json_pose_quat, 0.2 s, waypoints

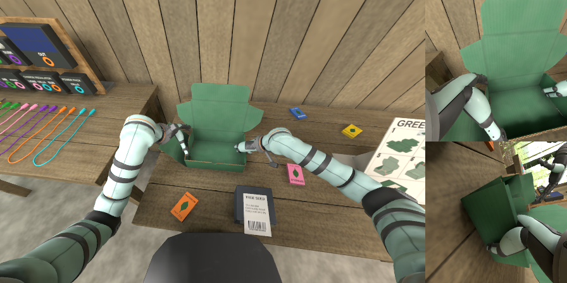R 508 -134 19, 41 -4 -91, 10 99 0, 5, tips 13 31 104, 18 48 106, 3 49 105. L 480 79 134, -7 -64 -77, -98 -9 17, 81, tips -3 24 94, 11 -114 88, 1 -111 99. Base. Head 0 44. Camera 150 0 557, 61 0 -79, 0 -100 0
{"right": {"position": [0.508, -0.134, 0.019], "rotation": [0.210, 0.052, 0.976, -0.010], "gripper": 0.005, "thumb": [0.013, 0.031, 0.104], "index": [0.018, 0.048, 0.106], "middle": [0.003, 0.049, 0.105]}, "left": {"position": [0.480, 0.079, 0.134], "rotation": [0.281, 0.714, -0.612, 0.192], "gripper": 0.081, "thumb": [-0.003, 0.024, 0.094], "index": [0.011, -0.114, 0.088], "middle": [0.001, -0.111, 0.099]}, "base": [0.000, 0.000, 0.000], "head": [0.001, 0.766]}

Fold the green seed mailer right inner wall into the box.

{"right": {"position": [0.508, -0.136, 0.013], "rotation": [0.208, 0.051, 0.977, -0.011], "gripper": 0.000, "thumb": [0.017, 0.040, 0.101], "index": [0.017, 0.041, 0.103], "middle": [0.003, 0.047, 0.104]}, "left": {"position": [0.475, 0.064, 0.144], "rotation": [0.201, 0.669, -0.688, 0.196], "thumb": [-0.003, 0.023, 0.094], "index": [0.008, -0.114, 0.085], "middle": [0.004, -0.112, 0.098]}, "head": [-0.002, 0.762]}
